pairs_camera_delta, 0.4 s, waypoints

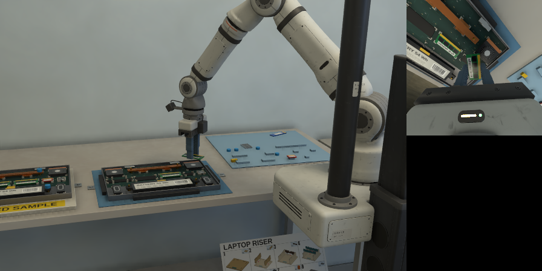R -34 58 1604, -1 95 30, 45 -26 86, 29. Base. Camera 1430, 1 -95 -30

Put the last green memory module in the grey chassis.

position x=-98 y=+13 z=-38 rotation rx=+0.4 ry=-27.1 rz=-7.9 grip=-6 | base forward=+0 left=+0 turn_left=+0.0
